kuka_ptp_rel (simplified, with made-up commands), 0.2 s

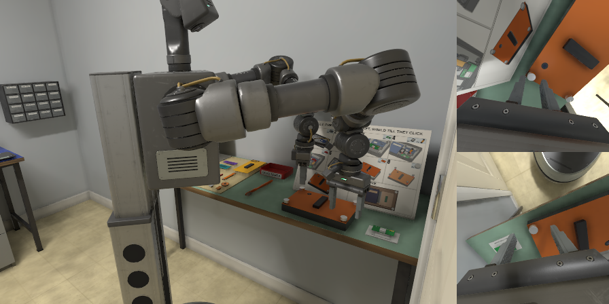R joints 100 10 -118 97 -63 7 141, 512 -100 868, 0 0 -100, -56 83 0, 70. L joints 103 15 -118 110 -63 3 -25, 468 125 878, 0 0 -100, -46 -89 0, 30. Torso joints 715. Base. Camera 83 -805 1299, 11 95 -30, 99 -13 -4

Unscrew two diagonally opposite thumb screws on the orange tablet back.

R: PTP_REL {A1 0.08, A2 -0.08, A3 0.06, A4 0.04, A5 -0.10, A6 0.10, A7 0.12}
R: GRIP(30.0)
L: PTP_REL {A1 1.51, A2 -0.77, A3 -2.54, A4 0.14, A5 2.51, A6 0.65, A7 -23.63}
SET_torso({t1 -1.1})
